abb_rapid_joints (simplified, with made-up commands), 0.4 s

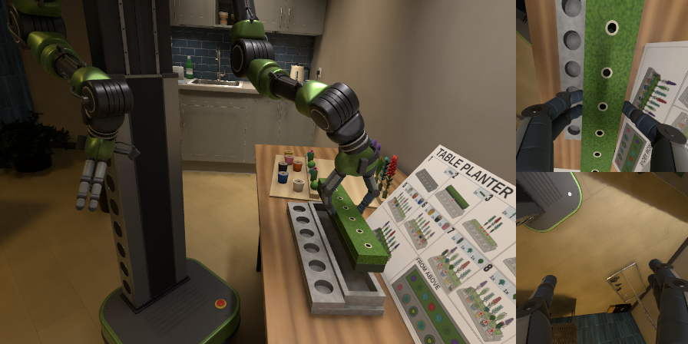R joints -2 -41 117 1 -107 34, 138 -267 118, 7 -35 -93, 89 -40 22, 126, tips 0 -75 146, 12 74 147, -12 74 147. L joints -19 18 67 -36 -68 -110, 593 108 131, -1 -2 -100, 74 67 -2, 49, tips 0 34 145, 12 -32 146, -12 -32 146. Torso joints 828. Base. Camera 796 -467 453, -58 71 -40, 75 65 6
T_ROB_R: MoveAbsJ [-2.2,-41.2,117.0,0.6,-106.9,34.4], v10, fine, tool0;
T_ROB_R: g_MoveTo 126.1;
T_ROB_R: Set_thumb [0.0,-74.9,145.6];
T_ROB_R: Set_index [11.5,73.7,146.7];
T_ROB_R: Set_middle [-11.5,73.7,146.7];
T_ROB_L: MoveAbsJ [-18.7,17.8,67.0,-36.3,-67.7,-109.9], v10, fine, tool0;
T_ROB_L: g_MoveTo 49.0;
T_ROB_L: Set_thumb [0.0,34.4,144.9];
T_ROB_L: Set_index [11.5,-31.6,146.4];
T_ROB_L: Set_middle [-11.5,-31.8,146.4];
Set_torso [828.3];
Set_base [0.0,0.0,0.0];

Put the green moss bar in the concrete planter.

T_ROB_R: Set_index [11.5,73.6,146.8];
T_ROB_R: Set_middle [-11.5,73.6,146.8];
T_ROB_L: MoveAbsJ [-18.8,19.0,60.4,-37.9,-63.8,-105.9], v80, fine, tool0;
T_ROB_L: g_MoveTo 34.3;
T_ROB_L: Set_thumb [0.0,11.4,139.4];
T_ROB_L: Set_index [11.5,-11.5,141.4];
T_ROB_L: Set_middle [-11.5,-11.7,141.4];
